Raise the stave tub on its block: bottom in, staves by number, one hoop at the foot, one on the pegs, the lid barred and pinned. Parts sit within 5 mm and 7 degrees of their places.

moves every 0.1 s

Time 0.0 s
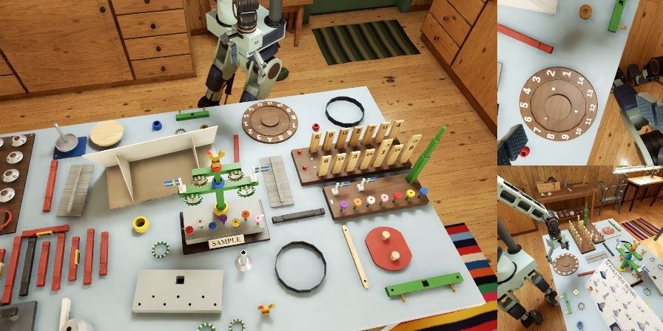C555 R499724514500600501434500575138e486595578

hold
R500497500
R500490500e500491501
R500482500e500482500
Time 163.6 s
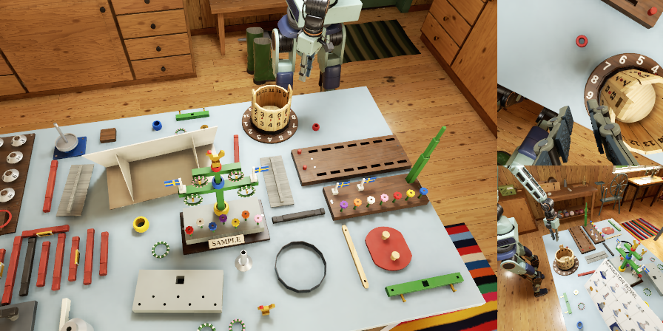C555 R557731521499600501447500415024e574592572

R544506496500470499500
R544507496500470499500
R544507495500469500500
R543506493500469500500
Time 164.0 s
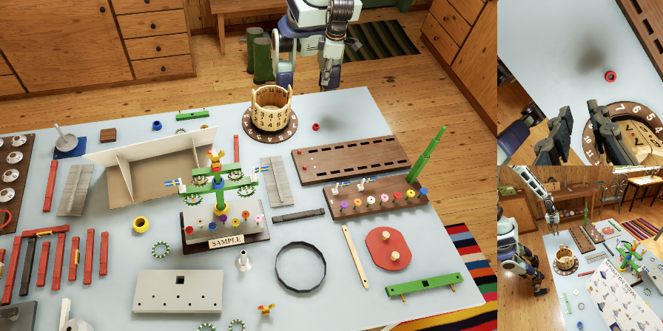C555 R576734519499600501491501400024e578593570

R543506491500470499500
R543506489500470499500
R543507489500469499500
R542506487499469499500
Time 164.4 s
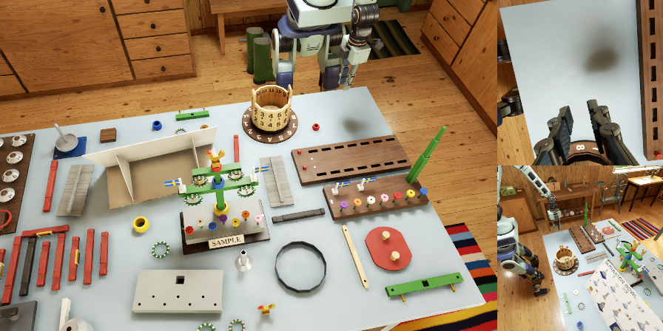C555 R595737515499600501537501407024e583596565

R541506486499470500500e514510486
R540506485500470500500e515512485
R541506483500469499500
R539506481500470499500
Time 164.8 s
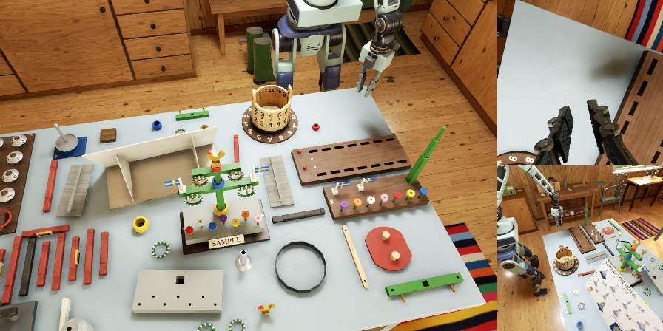C555 R613740508499600500575501434024e589602558

R536506481500472500500
R528505485499478500500
R519503490499486499500
R508500495499493499500
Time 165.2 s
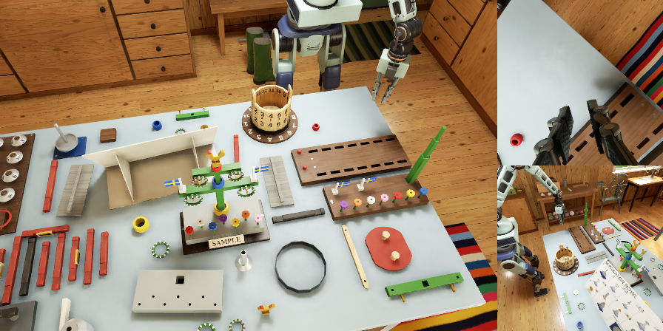C555 R625742502499600500593501463024e592608552

hold
hold
R500500500
B500501501
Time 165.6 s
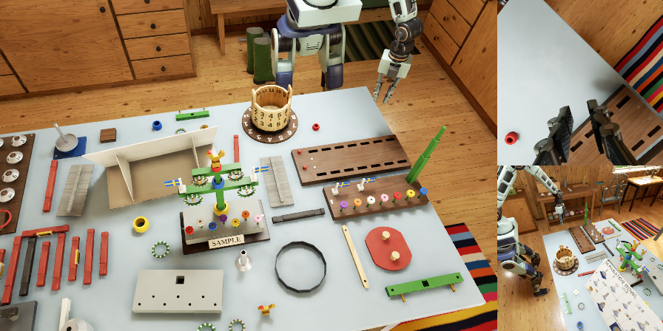C555 R626742501499600500594500465024e592608552

B499504507
B497509518
B495516531
B493522543
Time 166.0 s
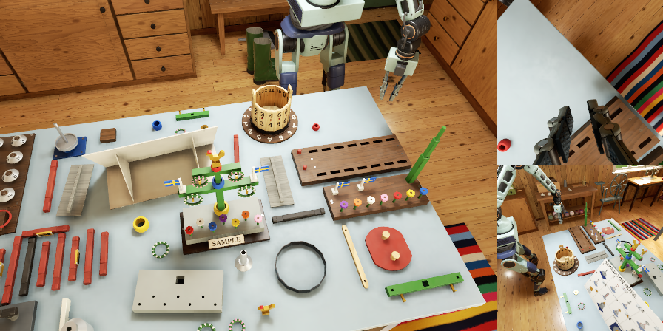C555 R635742506500600500595500469024e599608555

B492526552
B490530559
B489532564
B489533566
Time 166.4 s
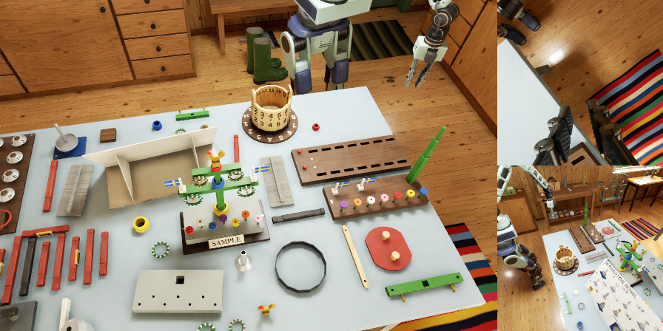C555 R666742526500600500599500487024e622608568

B489533566
B489532563
B490529557
B491525550
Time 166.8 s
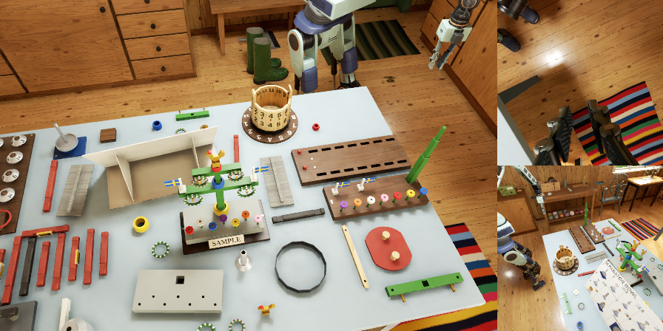C555 R695742553499600499600501506024e644608586

B493520540
B496514528
B498507516
B501503505
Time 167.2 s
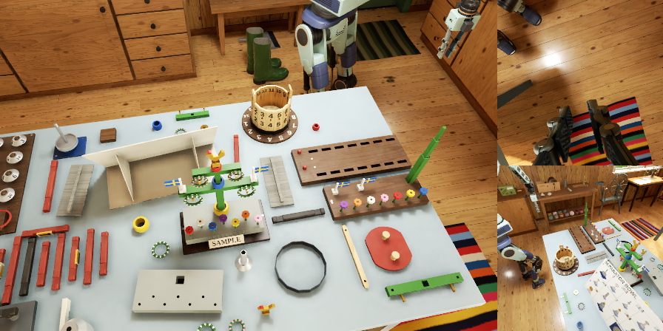C555 R707742568499600499599501515024e653608596

B507505499
B516511499
B525518500
B533524500
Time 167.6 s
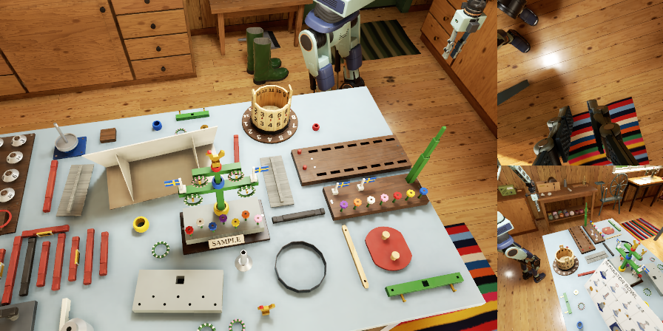C555 R713742566500600499599500515024e660608594

B539529499
B542532499
B545534500
B546534500
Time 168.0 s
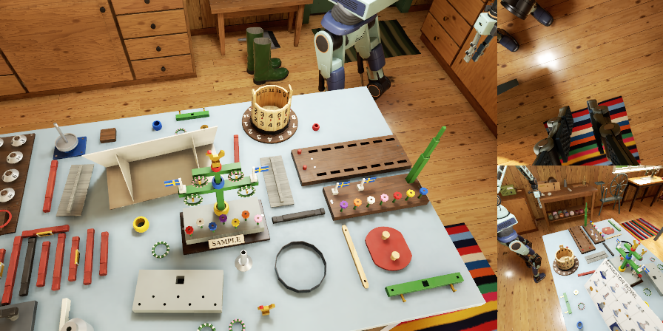C555 R736742561500600499599500515024e682608589

B546534500
B544533499
B540529499
B534525500
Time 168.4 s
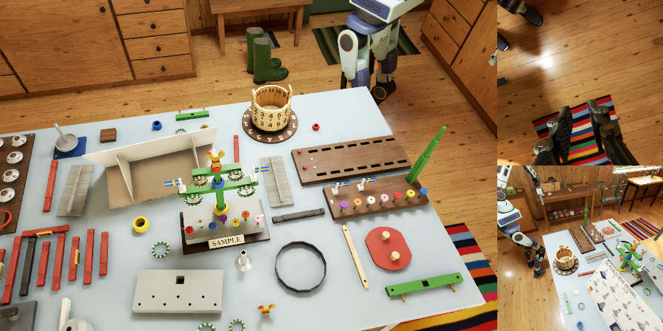C555 R759742556500600499599500515024e705608584

B528520500
B520514500
B511508500
B504503499
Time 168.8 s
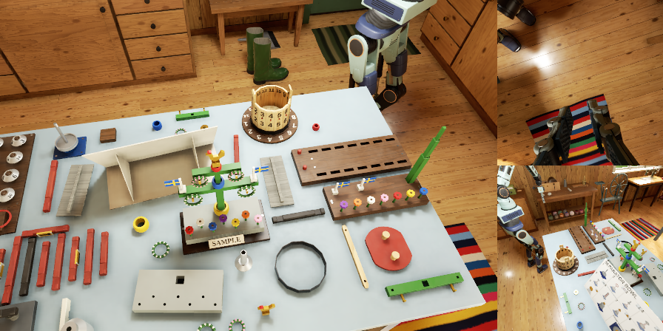C555 R771742553499600499599501515024e716608581

B503502495
B507504489
B513506482
B519508475
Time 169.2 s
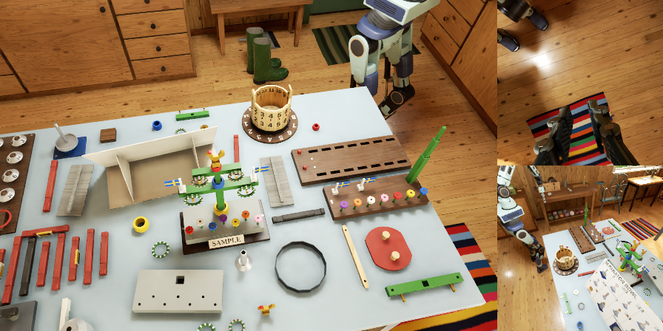C555 R771742549500600499599500511024e718608578

B524510469
B528513462
B532514456
B536515451
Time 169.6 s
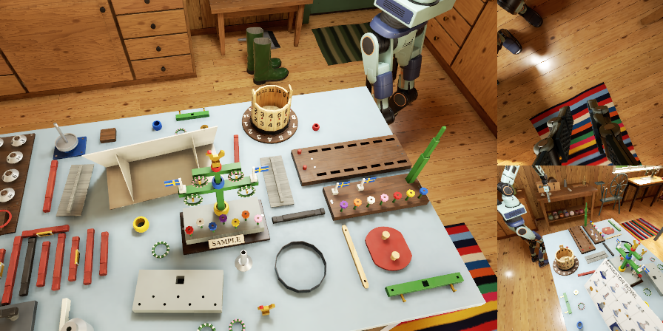C555 R772742532500600499600500500024e723608567

B540517446
B543518441
B547519436
B550520433
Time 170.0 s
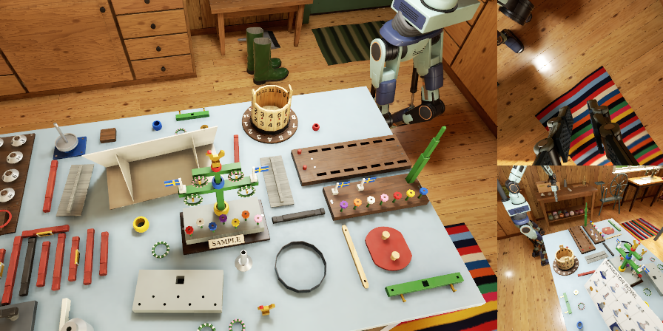C555 R771742505500600499598500483024e728608548

B554522428
B556523425
B557523422
B558523420
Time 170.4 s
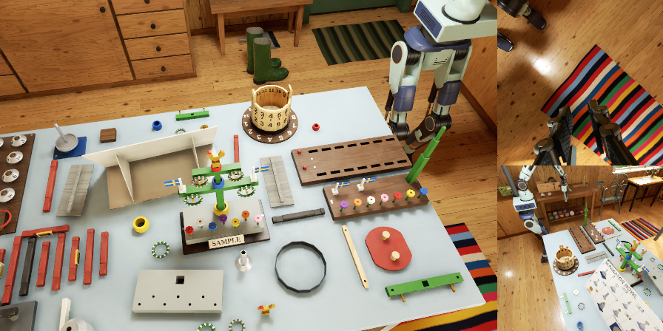C555 R762742471500600500592500461024e731608523

B561523418
B562524417
B562524417
B562524417
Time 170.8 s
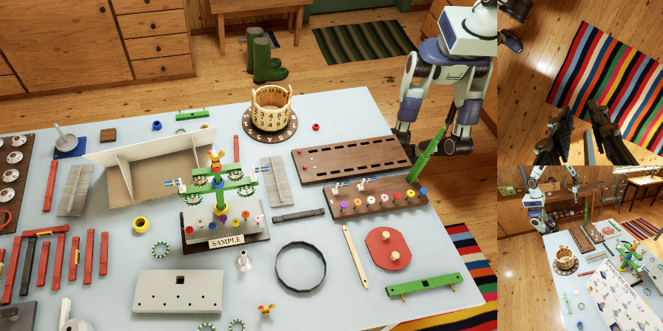C555 R743742437499600500579500439024e726608496

B561524417
B560523418
B561523419
B559523422
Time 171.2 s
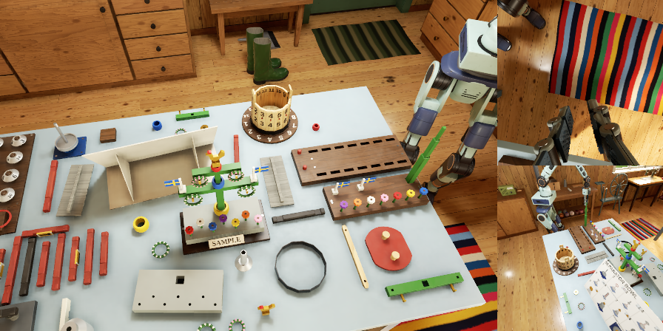C555 R717742410499600500561500421024e715608470

B556522424
B553521427
B552521429
B549520434
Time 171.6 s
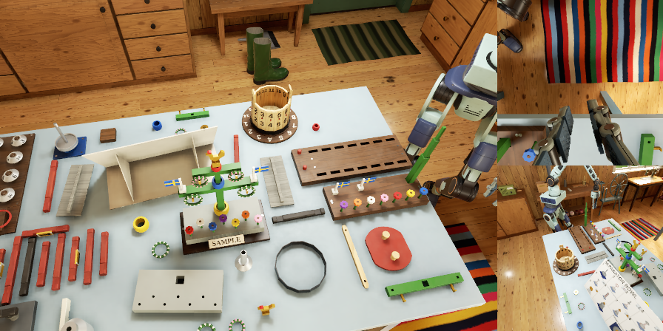C555 R688742391500600500542500409024e700608451

B546519438
B542518443
B538516448
B534514453
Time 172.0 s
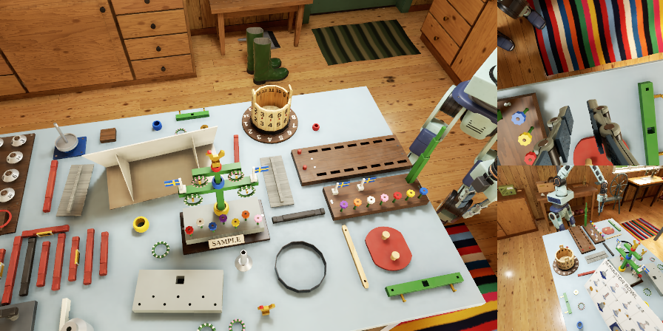C555 R662742381500600500525500403024e685608438

B529513460
B524511466
B520509472
B516507478
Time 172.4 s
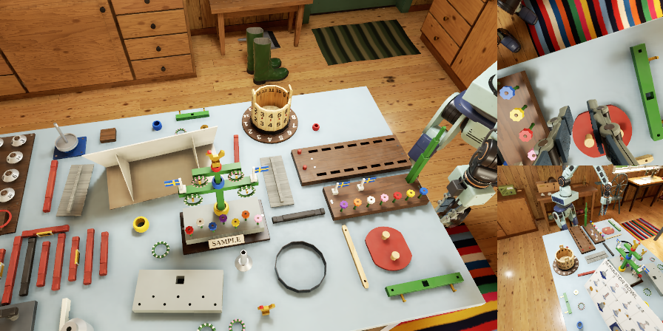C555 R646742378500600500514500401024e675608432

B511505485
B506503492
B503502495
B504504489
